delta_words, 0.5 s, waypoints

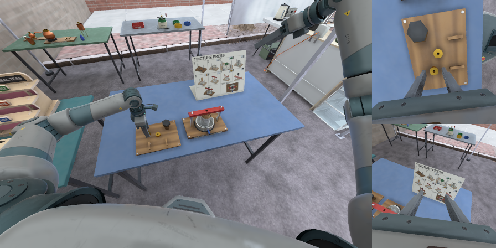R 368 237 661, -35 71 61, 87 0 50, 71. L -232 619 417, 0 100 0, 24 0 -97, 52. Base. Camera 662, 0 79 61, 100 0 0

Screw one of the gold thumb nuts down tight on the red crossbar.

R right 0 L down 21 tipaway 0
